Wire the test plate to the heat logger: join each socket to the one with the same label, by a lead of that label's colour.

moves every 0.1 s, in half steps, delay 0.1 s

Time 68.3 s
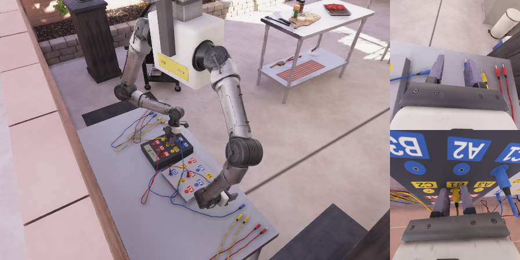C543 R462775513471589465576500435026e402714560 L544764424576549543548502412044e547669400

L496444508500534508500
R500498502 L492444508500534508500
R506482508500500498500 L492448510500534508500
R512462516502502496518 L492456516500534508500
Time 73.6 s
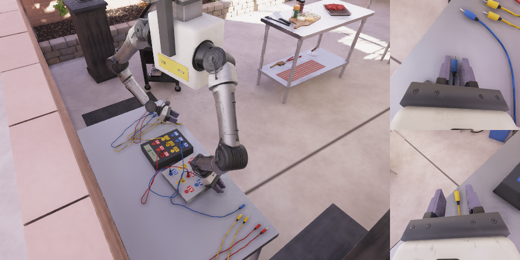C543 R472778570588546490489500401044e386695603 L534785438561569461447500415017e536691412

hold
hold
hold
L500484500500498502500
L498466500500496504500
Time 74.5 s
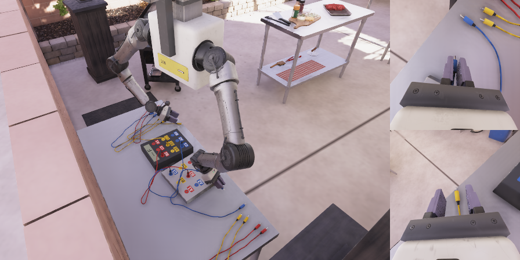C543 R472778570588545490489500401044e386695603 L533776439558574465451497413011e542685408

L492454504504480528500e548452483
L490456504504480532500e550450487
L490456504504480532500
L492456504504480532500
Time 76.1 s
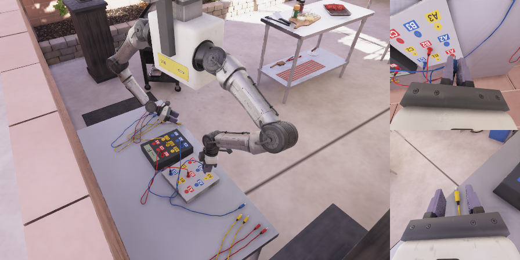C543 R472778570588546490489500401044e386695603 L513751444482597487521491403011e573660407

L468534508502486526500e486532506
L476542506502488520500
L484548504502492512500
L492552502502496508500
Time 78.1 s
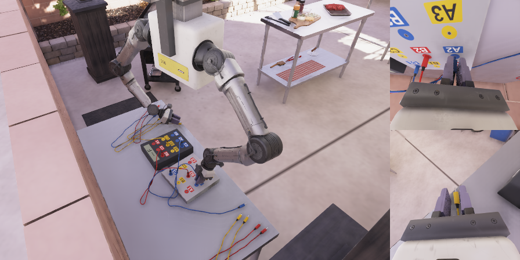C543 R475784570589545491490500401022e390699601 L504777446462591486536501407011e565678412

R500516500
R500512500
R498506502
hold
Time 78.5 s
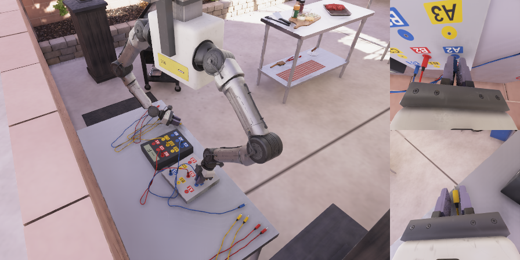C543 R475786570589545491490500401022e392700601 L504777446462591486536501407011e565678412

hold
R498504500500500500478 L502506500
L502512500
L504516502500500498500
L506516502
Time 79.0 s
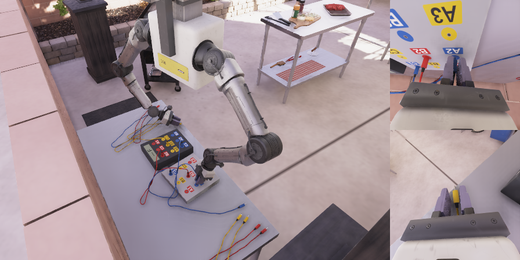C543 R475786570589544491490500401022e392700601 L504778446461591486536501407011e565679412

L506520502
L506524502
L508526502
hold
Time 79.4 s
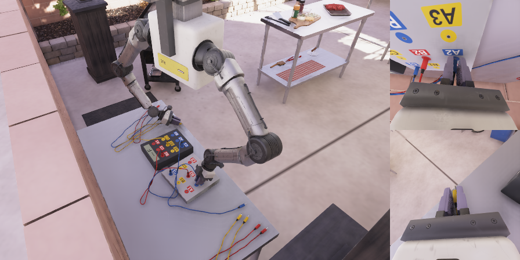C543 R475786570589544491490500401011e392700601 L504779446460591485536501407012e565680413

L504512502
L502502500
L502500500
L502500500
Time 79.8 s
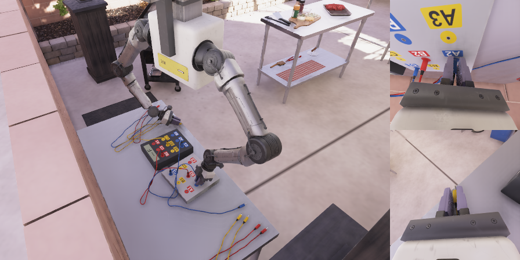C543 R475786570589544491490500401011e392701601 L504779446462591486536501407011e565680413

hold
hold
L502500500500500500511
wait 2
L502500500500500498500
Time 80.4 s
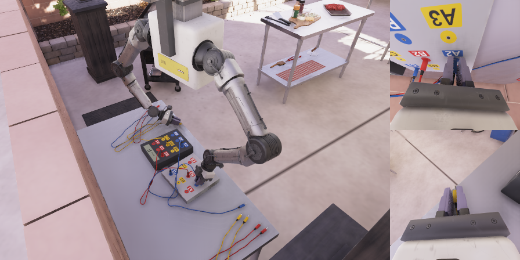C543 R475786570589544491490500401011e392700601 L504779446462591486536501407017e565680413

hold
hold
L498498500502500494500
L498492500506500484500
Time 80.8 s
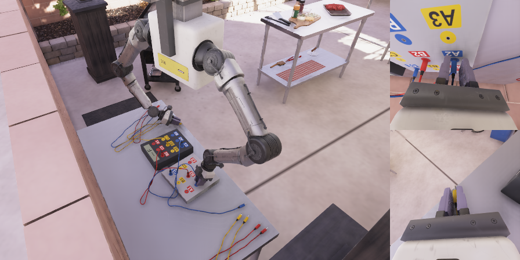C543 R475786570589544491490500401011e392700601 L504779446463592486536500407022e565680413

L496488498508500476500
L496486498510500470500
L498484500512500470500
L498484500510500472500
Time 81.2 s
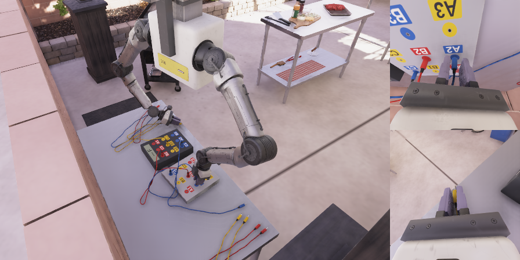C543 R475786570589544491490500401011e392700601 L503776446481598493536500407022e560678409

L500490500508500480500e468490482
L498496500504500490500e478496490
hold
hold
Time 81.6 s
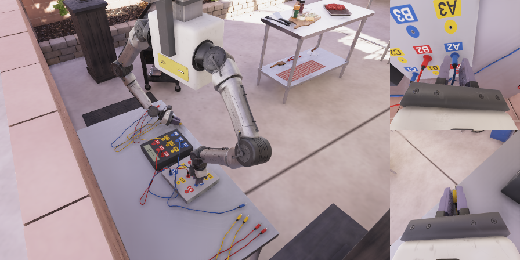C543 R475786570589545491490500401011e392701601 L503774446493600497536500407022e553676405

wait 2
L502502498500500500478
L502504498
L502508498
L500510500
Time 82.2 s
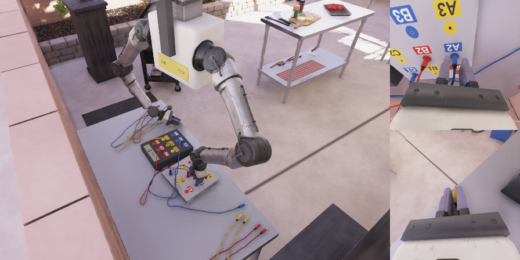C543 R475786570589544491490500401011e392701601 L504775445493600497536500407022e554676405

L502512500
L504516502
L506520502
L508522502
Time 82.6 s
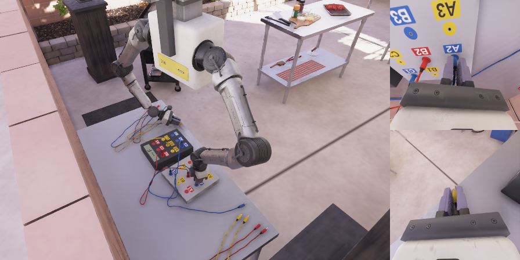C543 R475786570589545491490500401011e392700601 L504776445492600497536500407011e553677406

L508522502
L510524502500500498500
L508524502
L506520502
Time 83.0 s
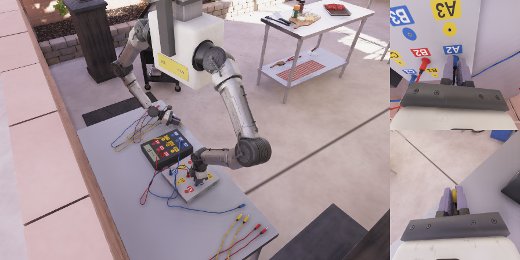C543 R475786570589544491490500401011e392700601 L503777445491600497536500407011e554677406

L504510500
L504502500
L502498500
L502494500
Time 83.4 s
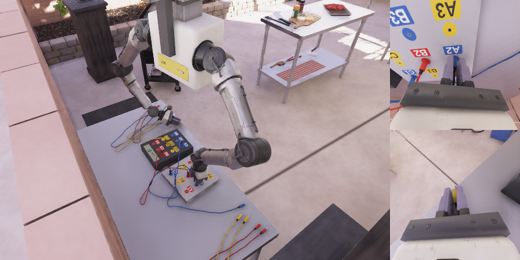C543 R475786570589544491490500401011e392701601 L503777445492600497536500407011e554677406

hold
hold
R500486498498498504500 L500494500500500500515
R500466494
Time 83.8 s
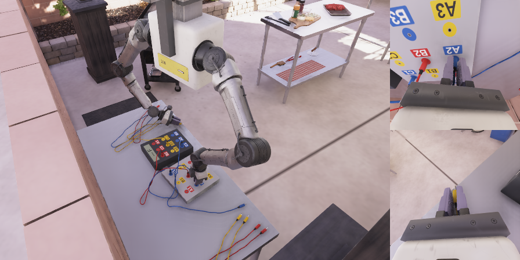C543 R475785570589546491490499400011e391700601 L503777445492600497536500407011e553677406

R500448488494494506500e456474477
R502442482490488510500e446472459
R502444480488486512500e451474453
R502448480488486512500e460478458
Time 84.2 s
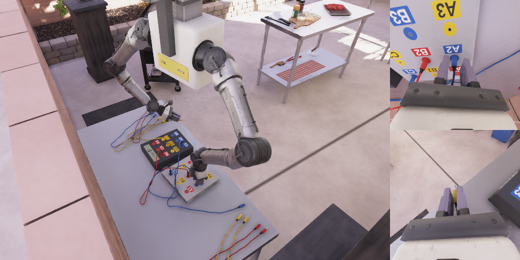C543 R475774567586550494497494400011e383695596 L503776445492600497536500407026e554677406

R504448478488486510500e470480474 L502502500
R504446476486484512500e486484502
R502446474484482516500
R502444470482480518500 L506488502500500498500
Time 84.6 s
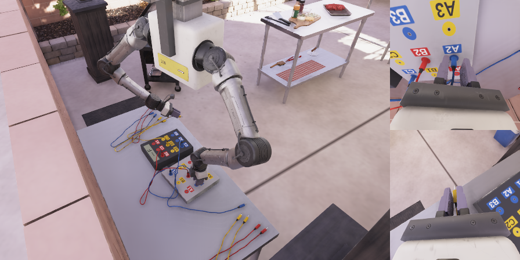C543 R475762562582558498509483402011e376691591 L504776445492600497536500407026e554677406

R502442462480478520500 L516468502502500496518
R503448454480478520500 L528448498504498492500
R503460448480478520500 L536436494506496488500e530448484
R503474438478478520500 L542430488510496480500
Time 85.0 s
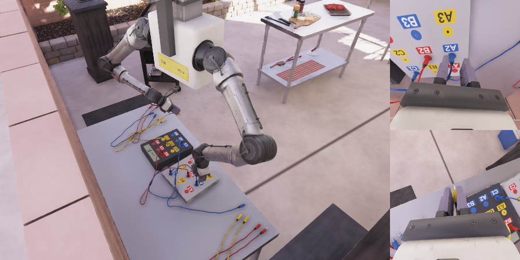C543 R476749552571571501531471410011e377691592 L509766445498600500537501407036e559669404

R503488430478478520500 L544430479514494472500
R503496426480478520500e507530418 L548436473516494468500
R503502422480476520500e509526408 L550446469518492466500
R501504420478476522500e511522408 L554462463518492466500
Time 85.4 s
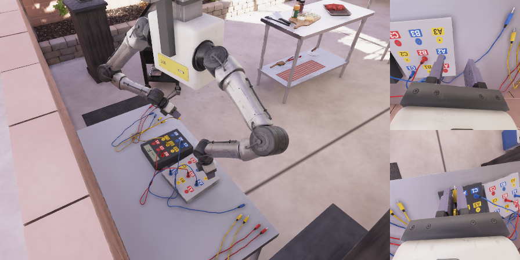C543 R476748538561580501548464420011e378696580 L518753441517598510541502409044e564659402

R501504420478478522500e513516410 L559476457518494466500
R503504422480478520500 L561488453518494468500
R503504420480478520500 L561494449518492468500
R501504420480478520500 L561506453516492466500
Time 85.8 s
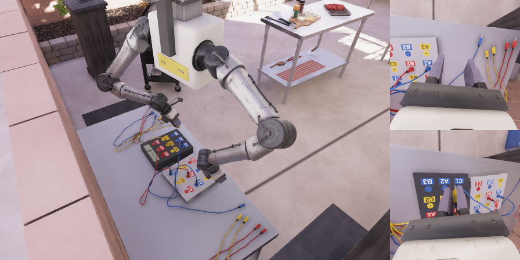C543 R477749518546589496569461439011e382700555 L533748430542587527548504412044e570650402

R501502420480476520500 L554520459516492466500
R501502420480476520500e519490412 L546536465518494466500
R501502420478478522500e519486416 L540552470516494468500
R501502420478478522500e523484422 L536564476516494468500
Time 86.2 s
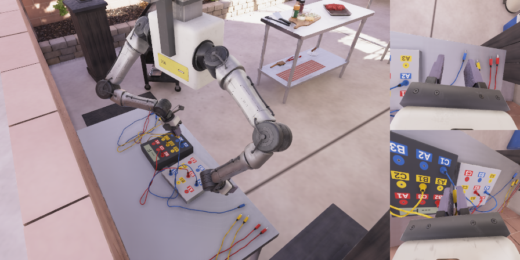C543 R477750502535593489583464456011e385699541 L543754422558571539553503415044e566654401

R503502420480478520500e523482428 L534568478516494468500
R503502418480478520500e525480432 L528568480514494472500
R501502420478476520500e525478434 L522568482512494476500
R501504422478476520500e525476438 L516562488508496484500
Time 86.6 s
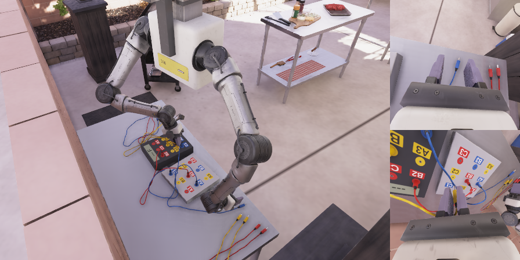C543 R478750482521595477594474480011e392694521 L550771417570549551558501419044e548673402

R501508422480478520500 L508550494502500492500
R503512420480478520500 L504530496
R503518422480478520500 L502512498
R501524428480480518500 L500502498500500500500
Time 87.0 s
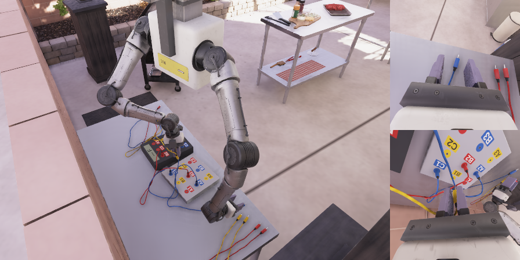C543 R478753464512593466599487500011e399690509 L551778416572546552558500419044e543680405

R501526436482482516500e528488466
R501522448486484514500
R500516460488486512500
R500510476492492506500
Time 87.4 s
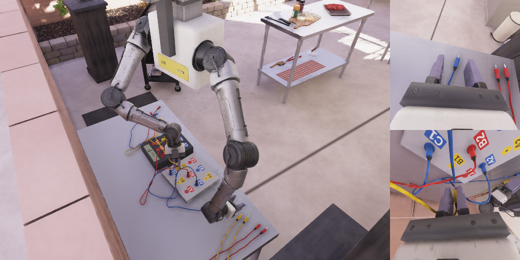C543 R478758453507590456599499513011e405688504 L551778416572545552559500419044e543680405

R500504488
hold
hold
hold
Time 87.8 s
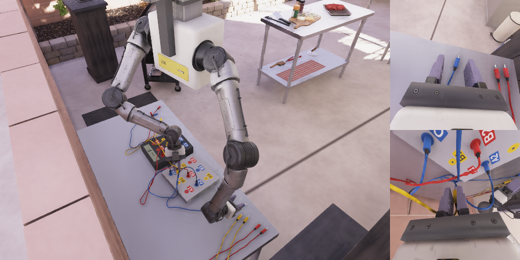C543 R478759451507589455599500514011e405688503 L551778416572545552559500419044e543680405

hold
R498500500 L502502500500500500478
R490506500 L508504500500506500500
R480516498 L514508502500514500500
R480534500 L518514504500518500500
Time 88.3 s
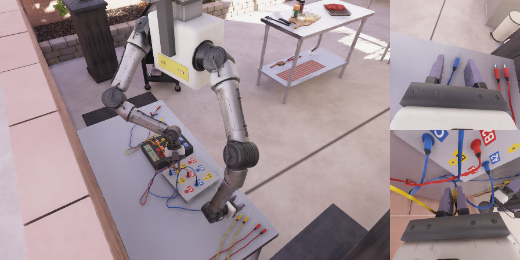C543 R476760451507589455599500514011e404689504 L552779416574545550556500417044e543681405

R488548500 L520516506498520500500
R498554500e520520508 L522516506498520500500e488508504
R502554500e524520504 L518516502500518500500
R506540500 L508518500500510500500
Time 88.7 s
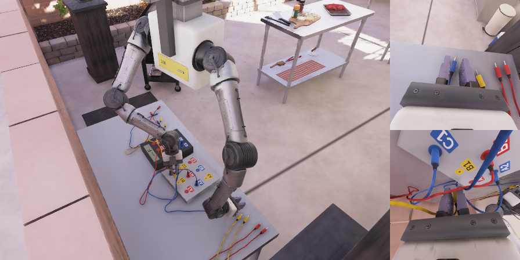C543 R474770451507589455599500514011e407693506 L557782418580546538543500410022e541683406

R514526502 L504518502
R518512500 L502514500
R518502500 L500512498
R512498500
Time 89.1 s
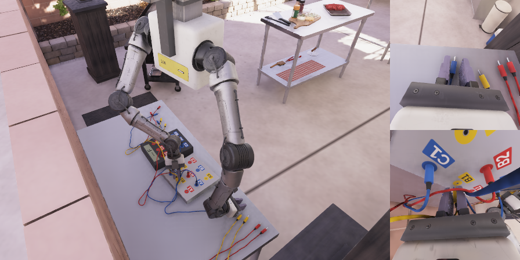C543 R477775451507589455599500514011e411695507 L558785418581545536541500409022e540685408

hold
hold
hold
R498504500 L500504502500500500478
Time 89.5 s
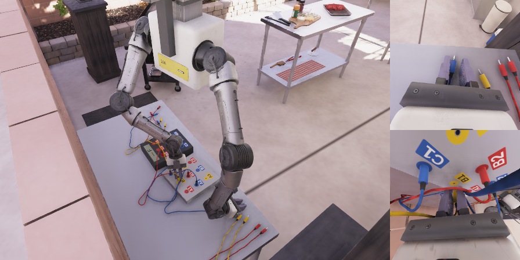C543 R478775451507589455599500514011e412696507 L558786417582545536541500409022e539686408

R498506500
R498508502
R498508502
R500510502
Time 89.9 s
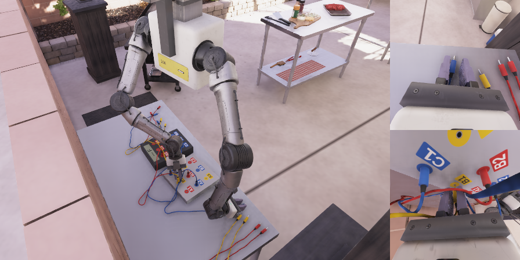C543 R478776451507589455599500514011e412696507 L558786417582545536541500409021e539686408

R500508500
R500506500
R500504500502498500500
hold
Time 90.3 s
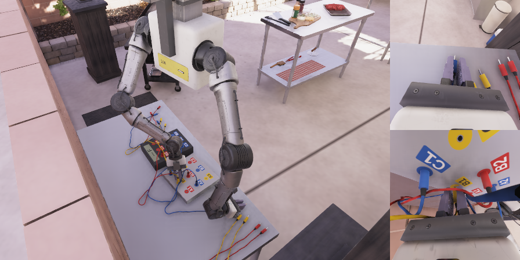C543 R478777451507589455599499515011e412697507 L557786417582545536541500409011e539686408

hold
R500510502
R500514504
R500518504
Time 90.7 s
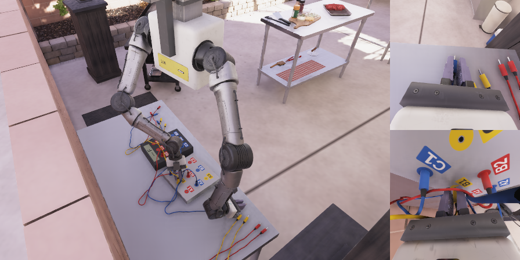C543 R478778452507589455599500515011e413697508 L557786417582545536541500409011e539686408

R498518506
R498522506
R498526508e512516512
R498526508e512518516
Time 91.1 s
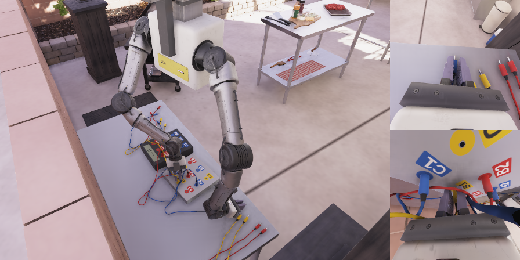C543 R478780452507589454599500515011e413699509 L557786417582545536541500409011e539686408

R498520506e510516514
R498510504
R500502500
R500500500
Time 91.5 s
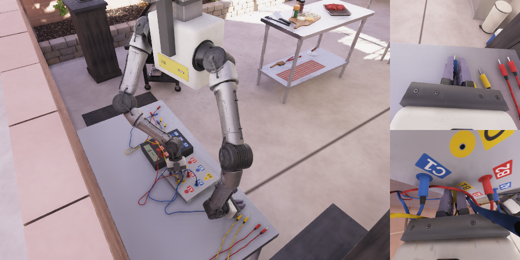C543 R478780452507589455599500515011e413700511 L557786417582545536541500409011e539686408

hold
hold
R500500500500500500515
hold
hold
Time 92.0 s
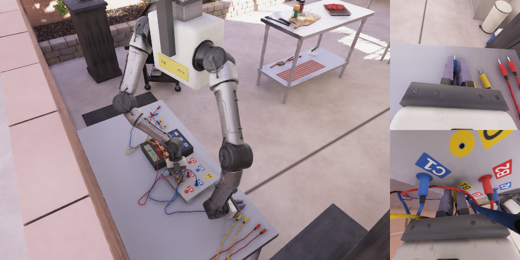C543 R478780452507589455599500515012e414700511 L557786417582545536541500409011e539686408

hold
hold
hold
L500492504498502502500
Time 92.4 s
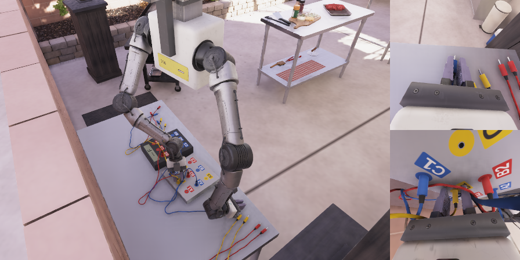C543 R478780451507589455599500515026e414700510 L557786417582545536541500409011e539686408

L498474506498502504500e530474486
L496452508498500506500e548454479
L490434514496500512500
R498500500 L480420522494500518500
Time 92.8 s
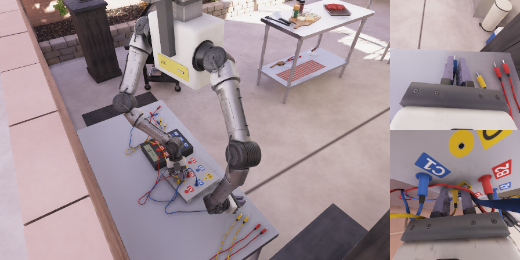C543 R478780452507589455599500515026e414700510 L556776420579551534539500408011e548676404

L476412532492500522500
R498490506 L472412540492502526500
R496470516502500500500 L469416544492502528500
R492450530506502500519 L461428552492502530500
